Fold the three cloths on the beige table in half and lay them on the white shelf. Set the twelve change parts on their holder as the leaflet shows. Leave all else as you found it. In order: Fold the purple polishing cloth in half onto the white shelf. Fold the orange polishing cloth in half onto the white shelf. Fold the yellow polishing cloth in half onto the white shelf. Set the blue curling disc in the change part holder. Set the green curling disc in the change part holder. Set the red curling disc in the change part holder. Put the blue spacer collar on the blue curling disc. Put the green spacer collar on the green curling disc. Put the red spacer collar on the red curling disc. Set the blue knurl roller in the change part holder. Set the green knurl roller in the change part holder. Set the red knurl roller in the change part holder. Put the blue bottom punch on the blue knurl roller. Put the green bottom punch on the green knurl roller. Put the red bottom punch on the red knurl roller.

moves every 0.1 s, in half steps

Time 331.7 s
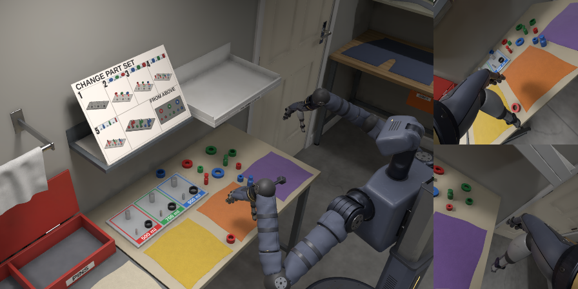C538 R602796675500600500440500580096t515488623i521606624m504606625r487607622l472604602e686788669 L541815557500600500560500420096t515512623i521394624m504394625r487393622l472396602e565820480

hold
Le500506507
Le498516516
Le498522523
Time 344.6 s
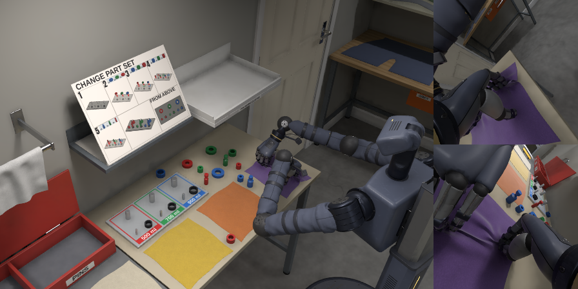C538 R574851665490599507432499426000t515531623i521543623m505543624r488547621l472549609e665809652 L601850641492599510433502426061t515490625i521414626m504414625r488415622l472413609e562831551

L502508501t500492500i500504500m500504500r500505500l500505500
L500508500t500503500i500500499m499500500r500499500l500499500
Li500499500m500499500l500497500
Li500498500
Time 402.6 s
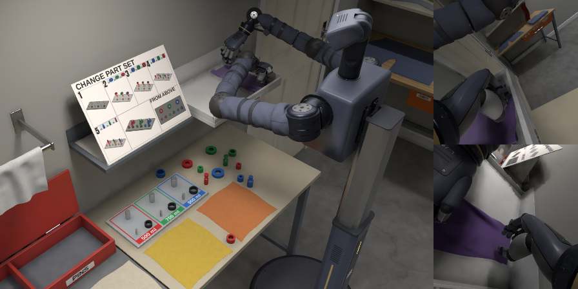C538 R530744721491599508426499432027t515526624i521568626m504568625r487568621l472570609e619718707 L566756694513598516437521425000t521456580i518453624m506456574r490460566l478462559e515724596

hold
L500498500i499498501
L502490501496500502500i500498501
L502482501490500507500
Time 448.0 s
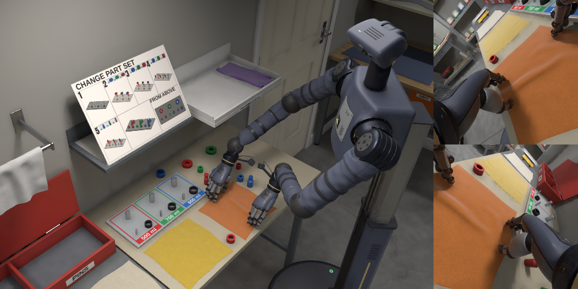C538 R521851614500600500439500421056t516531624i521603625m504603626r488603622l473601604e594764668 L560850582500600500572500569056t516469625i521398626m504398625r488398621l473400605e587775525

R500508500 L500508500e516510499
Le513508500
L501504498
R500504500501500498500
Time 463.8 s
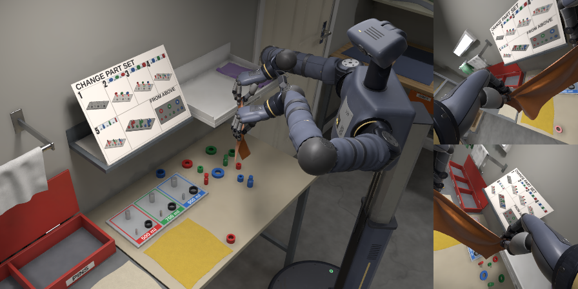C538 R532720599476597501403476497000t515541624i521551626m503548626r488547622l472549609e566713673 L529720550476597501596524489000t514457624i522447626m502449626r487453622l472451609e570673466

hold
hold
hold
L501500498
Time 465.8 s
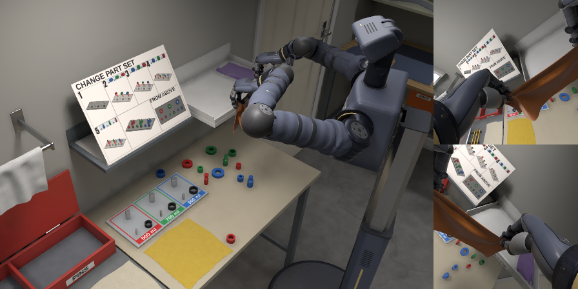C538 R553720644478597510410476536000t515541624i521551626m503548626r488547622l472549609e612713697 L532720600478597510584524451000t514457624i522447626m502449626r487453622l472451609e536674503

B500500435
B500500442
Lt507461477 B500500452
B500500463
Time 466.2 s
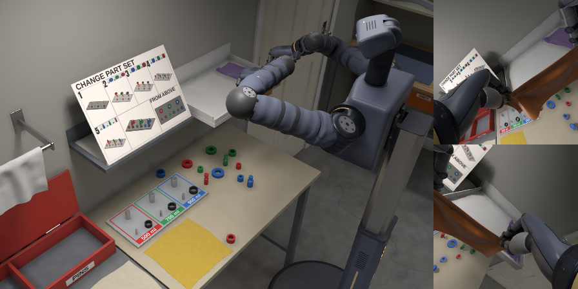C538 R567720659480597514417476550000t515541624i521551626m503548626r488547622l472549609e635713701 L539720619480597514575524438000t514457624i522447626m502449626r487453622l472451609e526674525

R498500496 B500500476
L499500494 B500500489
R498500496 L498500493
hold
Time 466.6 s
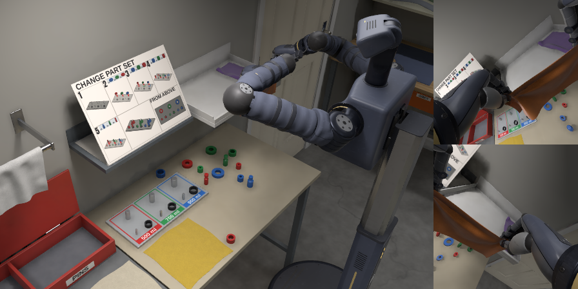C538 R570720661481597514419476553000t515541624i521551626m503548626r488547622l472549609e641713702 L540720622480597514573524436000t514457624i522447626m502449626r487453622l472451609e524674530

hold
hold
hold
hold
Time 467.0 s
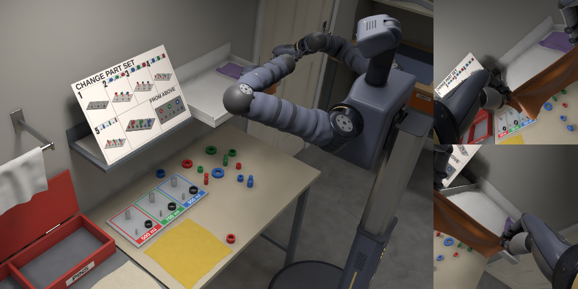C538 R570720661481597514419476553000t515541624i521551626m503548626r488547622l472549609e641713702 L540720622480597514573524436000t514457624i522447626m502449626r487453622l472451609e524674530

hold
hold
hold
hold
hold
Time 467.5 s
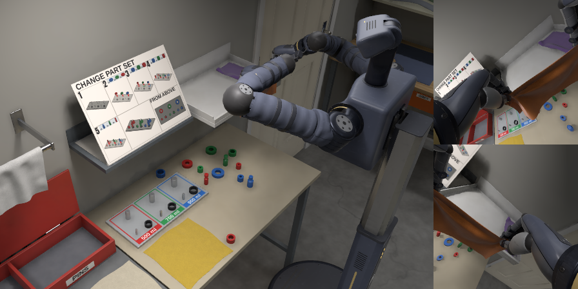C538 R570720661481597514419476553000t515541624i521551626m503548626r488547622l472549609e641713702 L540720622480597515573524436000t514457624i522447626m502449626r487453622l472451609e524674530

hold
hold
hold
hold
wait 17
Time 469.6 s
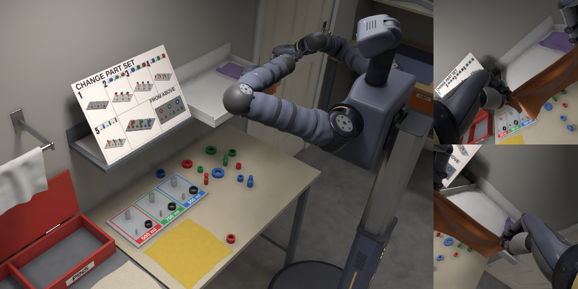C538 R570720661481597514419476553000t515541624i521551626m503548626r488547622l472549609e641713702 L540720622480597514573524436000t514457624i522447626m502449626r487453622l472451609e524674530

R484500511502500501500e506490505 L484500511502500501500
R466500522502500504500e512478507 L465500524502500504500
R451500536504502505500e506484502 L449502534504502505500
R440502543505502506500 L439502542504502505500
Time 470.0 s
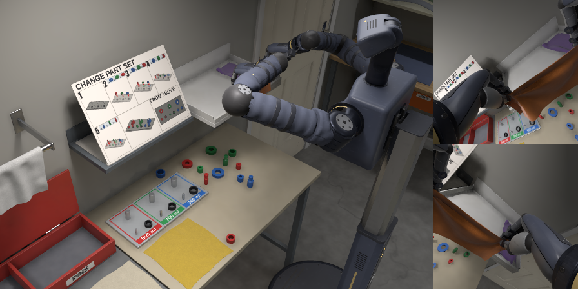C538 R562720667479596517420473553000t515541624i521551626m503548626r488547622l472549609e642710702 L532720628478596516572527436000t514457624i522447626m502449626r487453622l472451609e524676531

R435504544505502506500 L434504545505502506500
R436504545505502506500 L434504545505502506500
R436502545504502508500 L434502545505502506500
R436502545506502509500 L435502544505502506500e498514516
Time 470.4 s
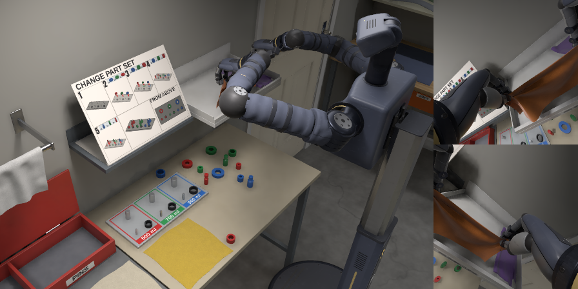C538 R547721676475595520422468553000t515541624i521551626m503548626r488547622l472549609e639712701 L517721638474595520570532436000t514457624i522447626m502449626r487453622l472451609e522680534

R438502546507502508500 L436504545508502506500e498512519
R438502546505500506500 L435502546508502506500
R438502546504500508500 L435504546505502506500
R438504546507502508500 L435506546505502506500
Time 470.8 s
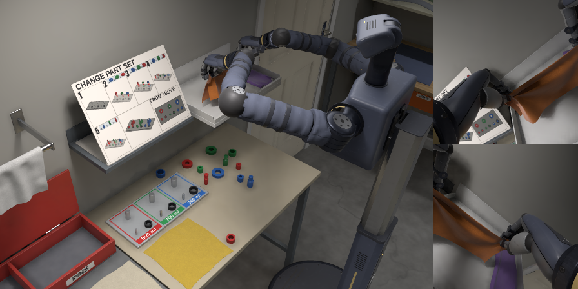C538 R534722686471593523424463553000t515541624i521551626m503548626r488547622l472549609e635713699 L503722648471593524567537436000t514457624i522447626m502449626r487453622l472451609e521683540

R438504546507502508500 L435506546505500506500e499514534
R438506549505502506500 L437506548505500506500e501512538
R438508549505502506500 L437506548505502506500e501516538
R440508547504502508500 L437508548505502506500e503518540
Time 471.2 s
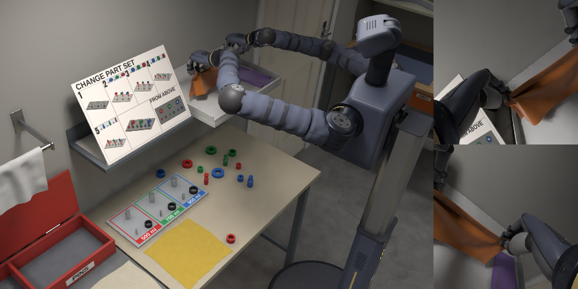C538 R520724697468591527426458552000t515541624i521551626m503548626r488547622l472549609e628714696 L488723659467591527565542437000t514457624i522447626m502449626r487453622l472451609e522686548

R440510547505500506500 L437510548505502506500e505518544
R440510547507500508500 L437512548505502506500e506522545
R438510549507502508500 L437512548507500508500e509524552
R441510546505502506500 L441512546508500506500e511524556
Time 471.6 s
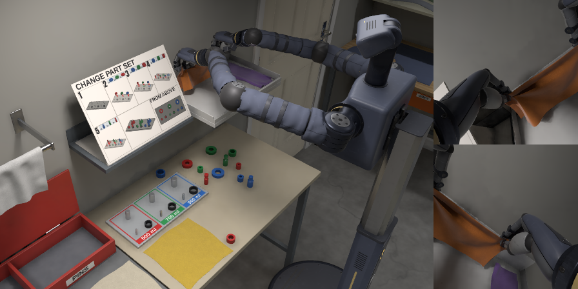C538 R506726707464588530428453551000t515541624i521551626m503548626r488547622l472549609e621714691 L475726670464588530563547438000t514457624i522447626m502449626r487453622l472451609e523690559

R452508537505502506500 L451510536
R467504528 L465506526502500504500
R484502515502500504500 L482500514502500504500
hold
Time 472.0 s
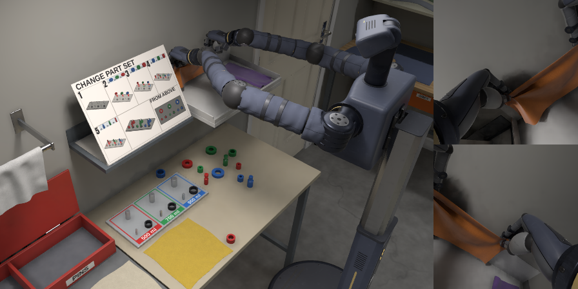C538 R500727712462587532429451551000t515541624i521551626m503548626r488547622l472549609e615713686 L468727675462587532562549439000t514457624i522447626m502449626r487453622l472451609e525694567

hold
hold
hold
hold
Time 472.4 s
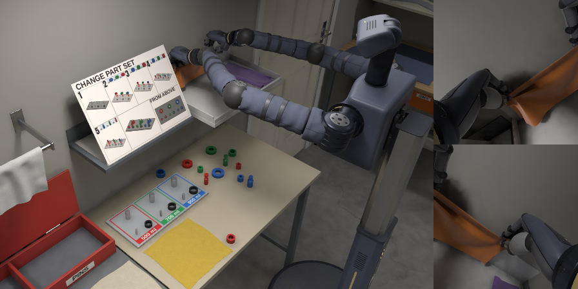C538 R500727712462587532430450551000t515541624i521551626m503548626r488547622l472549609e615714686 L468727675462587532562550439000t514457624i522447626m502449626r487453622l472451609e525694567

hold
hold
hold
hold
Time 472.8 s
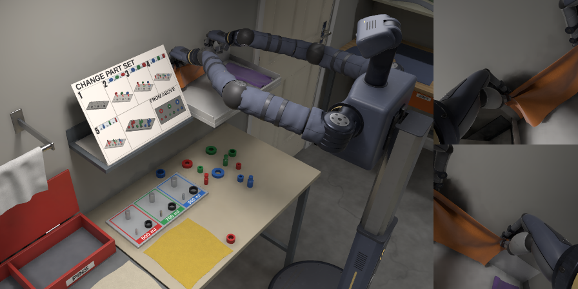C538 R500727712462587532430450551000t515541624i521551626m503548626r488547622l472549609e615714686 L468727675462587532562550439000t514457624i522447626m502449626r487453622l472451609e525694567

hold
hold
hold
hold
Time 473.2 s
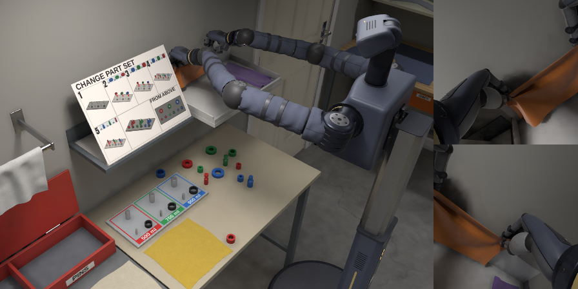C538 R500727712462587532430450551000t515541624i521551626m503548626r488547622l472549609e615714687 L468727675462587532562550439000t514457624i522447626m502449626r487453622l472451609e525694567

hold
hold
hold
hold
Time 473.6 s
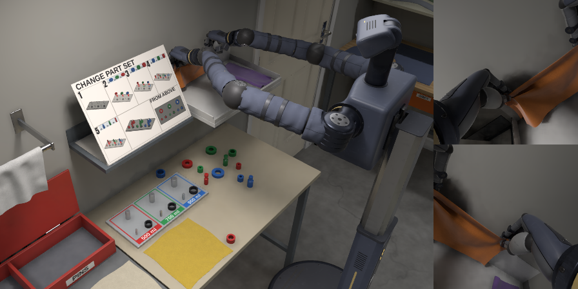C538 R500727712462587532430450551000t515541624i521551626m503548626r488547622l472549609e615714687 L468727675462587532562550439000t514457624i522447626m502449626r487453622l472451609e525694567

hold
hold
hold
hold
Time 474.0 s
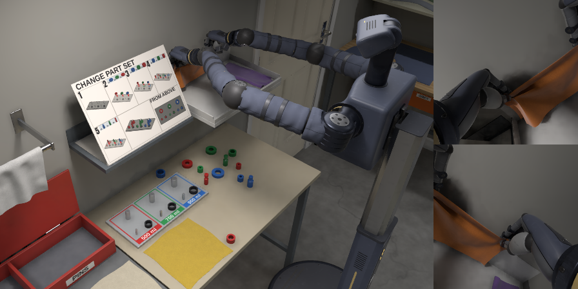C538 R500727712462587532430450551000t515541624i521551626m503548626r488547622l472549609e615714687 L468727675462587532562550439000t514457624i522447626m502449626r487453622l472451609e525694567

hold
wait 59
R499514502 L498514499
R499528502 L500528500
R508530493 L506530495
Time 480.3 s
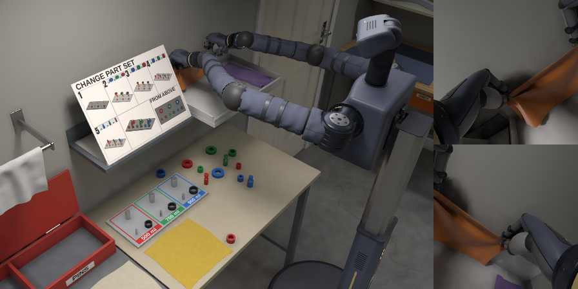C538 R500731712462587532430450551000t515541624i521551626m503548626r488547622l472549609e615715686 L468731675462587532562550439000t514457624i522447626m502449626r487453622l472451609e525696567

R518522486 L515522486
R523518482 L523518480
R524514481 L524516478
R523516480 L523516480
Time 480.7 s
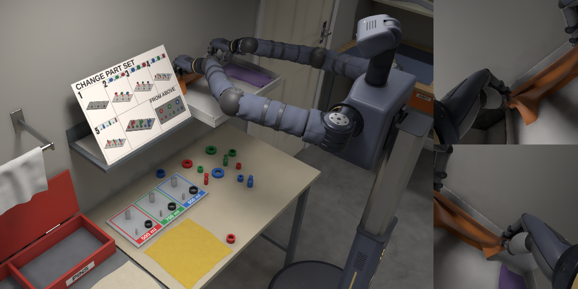C538 R505735708461586532430450551000t515541624i521551626m503548626r488547622l472549609e619719689 L473735670462587532561550439000t514457624i522447626m502449626r487453622l472451609e523698562

R520518483 L520518483e494498478
R519520484 L518518483e494500478
R518518486 L516518485
R519518484 L519518484
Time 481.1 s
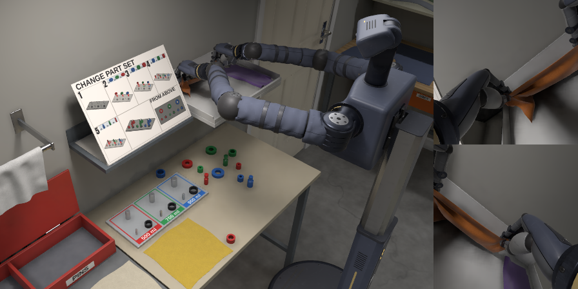C538 R509739704462587532430450551000t515541624i521551626m503548626r488547622l472549609e623723691 L477739667462587532561550439000t514457624i522447626m502449626r487453622l472451609e522698557

R519518484 L519518484
R518516486e514506508 L516518485
R515518486 L515518486
R514518488 L514518488
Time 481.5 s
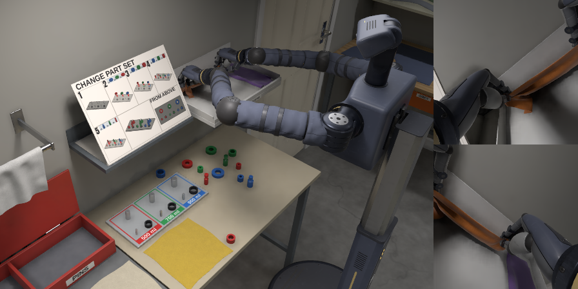C538 R512743701462586532430450551000t515541624i521551626m503548626r488547622l472549609e626725692 L481743664462587532562550439000t514457624i522447626m502449626r487453622l472451609e521701554

R513520490 L514518488
R513518490 L513518490
R513516490 L510518490
R512516491 L510518490
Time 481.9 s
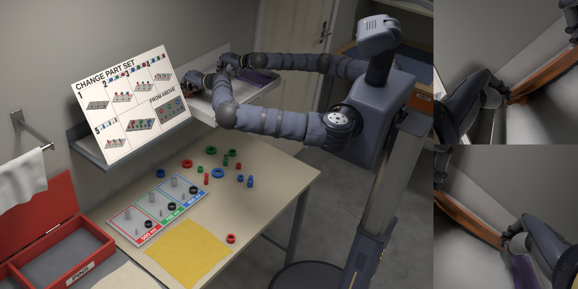C538 R515747699462587532430450551000t515541624i521551626m503548626r488547622l472549609e629728693 L483747662462587532562550439000t514457624i522447626m502449626r487453622l472451609e520703551

R510518493 L510518490
R510518493 L509516492e499504492
R510518493 L509516492e498504496
R510518493 L510518493e498504496
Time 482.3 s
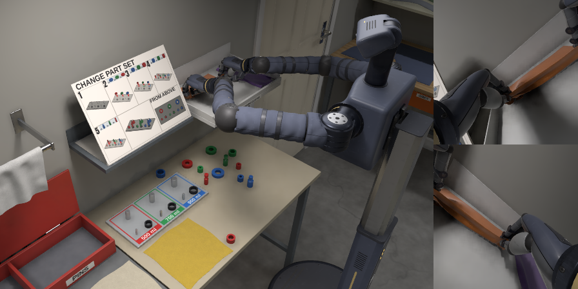C538 R517751697462587532430450551000t515541624i521551626m503548626r488547622l472549609e630731693 L485751660462587532561550439000t514457624i522447626m502449626r487453622l472451609e520705550

R508516493 L509518492e501508496
R505510496 L504510495
hold
hold
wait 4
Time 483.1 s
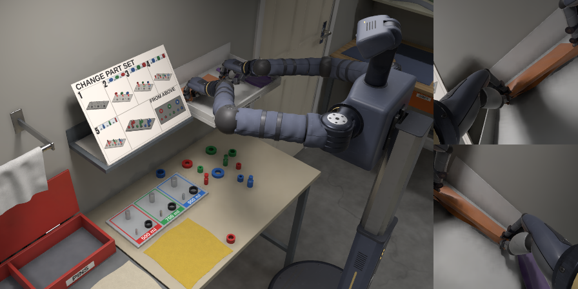C538 R518753697462587532430450551000t515541624i521551626m503548626r488547622l472549609e631732693 L486753659462587532562550439000t514457624i522447626m502449627r487453622l472451609e520706549

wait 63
Rt504533482i497480490m502491494r500502500l500502501 Lt506467482i497522490m503511494r500497500l500498500
Rt502513493i499498498m501504498r499511501l499510501 Lt503487493i498503498m502499497r500489501l499493501
Rt500492500i499511500m500516499r500516501l499516501 Lt501510499i499490499m501487498r500485500l499483501
Rt499485501i499515500m499520502r500519501l500517500 Lt501517500i499486499m500487499r500486500l499483500
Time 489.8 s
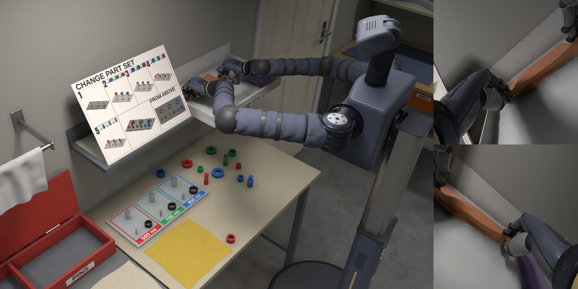C538 R518753697462587532430450551003t516539623i521557626m504558625r487560623l471561610e631732693 L486753659462587532562550439003t515459623i521442626m504441625r487441622l471439610e520706549

Rt499481502i499515499m500516500r501510499l501510499 Lt501521501i500486498m500486499r501492499l501488499
Rt499489501i500508499m500506499r500505499l501506499 Lt500512501i500492499m500493500r500493500l501494499
Rt500497500i500502500m500500499 Lt500503500i500498500m500498500
Rr500501500 Lt500499501i500501501r500497500
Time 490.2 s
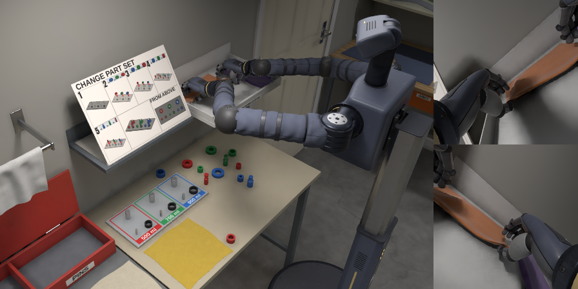C538 R518753697462587532430450551028t515525624i521568625m504568625r487568622l472570609e631732693 L486753659462587532562550439028t515475624i521431625m504432625r487433622l472430609e520706549

hold
hold
hold
R501500498 L503500500
R502500497 L504500498
